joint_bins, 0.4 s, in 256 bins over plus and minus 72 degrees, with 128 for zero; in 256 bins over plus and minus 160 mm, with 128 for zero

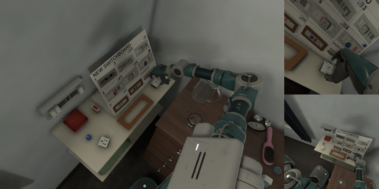R joints 62 80 -90 88 87 -26 -4, 517 -438 57, 0 -1 -100, 98 21 0, 35, tips 15 12 124, 15 81 125, 7 44 74, -10 40 66, -21 39 60. Torso joints 899. Base. Camera 151 141 1011, 31 -40 -86, -66 -74 11

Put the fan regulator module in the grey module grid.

127 127 127 127 125 129 132 94 128 128 128 128 128 128 128 128 128 128 128 128 128 128 128 128 128 128 128
